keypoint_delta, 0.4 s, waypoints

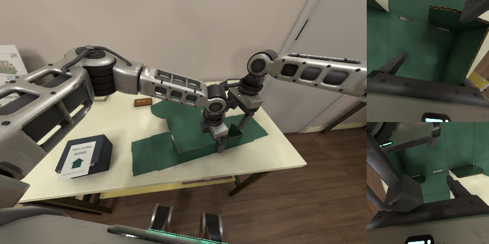R 196 353 334, -10 99 -5, -30 1 95, 90. L 119 415 279, 16 99 5, 30 0 -95, 110. Base. Head 8 49. Camera 438, 0 75 66, 100 0 0

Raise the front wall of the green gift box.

R502509498503500498498498506 L500526500500501502500500502 B500500500
